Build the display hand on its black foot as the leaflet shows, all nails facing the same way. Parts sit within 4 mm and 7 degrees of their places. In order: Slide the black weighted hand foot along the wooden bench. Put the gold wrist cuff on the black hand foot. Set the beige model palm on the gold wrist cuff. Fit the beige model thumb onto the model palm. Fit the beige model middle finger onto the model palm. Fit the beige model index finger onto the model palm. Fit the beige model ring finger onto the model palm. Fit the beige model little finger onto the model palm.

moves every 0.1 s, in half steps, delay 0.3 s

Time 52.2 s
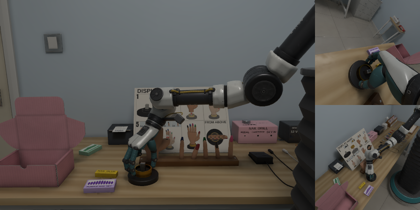C510 R484583433499600500419500441067t515506625i524587625m506588625r490542563l478540556e571515415

R502430503501496502500t500505500i500495500m500494500r500499502l501499502
R505422511505488504500t500511500m500490500
R509418520509476506500i500495500m500495500
R514414534513462513500t500503500i500495500m500495500
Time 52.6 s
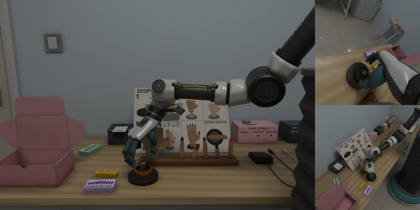C510 R484573434499600501420499440065t515506625i524586625m506587625r490541565l479539559e574515417

R517414546514452517500t500502500i500495500
R520424554516446520500i500499500r500500499
R519436557515444522500t500507499i500498500m500496499r500500498l500501498
R521456556513444523500t500501500m500498500r499500500l500501500
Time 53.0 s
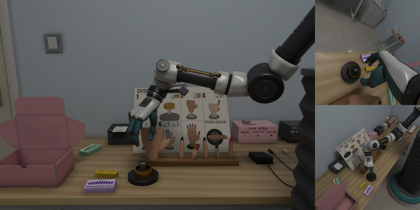C510 R486556441489599508436499423049t515515625i524579625m506579625r490540566l479539560e577512426

R521472556510446525500t500505499i500495499m500497499r500500499l500500499
R520490554507448524500t500498500i500499500m500501500r500500501l500500501
R518502551506454523500
R513508537502464518500
